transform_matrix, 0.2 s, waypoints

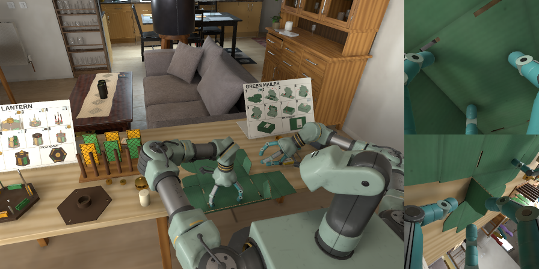R 599 -166 879, 22 72 -66, 18 64 75, 44, tips 0 -31 147, 26 15 147, -26 15 147. L 487 59 817, -1 0 -100, 100 5 -1, 111, tips 0 63 147, 55 -32 147, -55 -32 146. Base. Camera -199 310 1605, 81 -19 -56, -22 -98 1
right matrix: -0.959 0.185 0.215 0.599 0.284 0.637 0.717 -0.166 -0.005 0.748 -0.663 0.879; gripper: 0.044; thumb: 0.000 -0.031 0.147; index: 0.026 0.015 0.147; middle: -0.026 0.015 0.147
left matrix: -0.048 0.999 -0.007 0.487 0.999 0.048 0.001 0.059 0.001 -0.007 -1.000 0.817; gripper: 0.111; thumb: 0.000 0.063 0.147; index: 0.055 -0.032 0.147; middle: -0.055 -0.032 0.146
base: 0.000 0.000 0.000

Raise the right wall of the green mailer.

right matrix: -0.946 0.223 0.235 0.544 0.323 0.645 0.692 -0.199 0.003 0.731 -0.682 0.874; index: 0.027 0.015 0.146
left matrix: -0.048 0.999 -0.021 0.486 0.999 0.048 -0.002 0.059 -0.001 -0.021 -1.000 0.809; thumb: 0.000 0.065 0.146; index: 0.052 -0.034 0.147
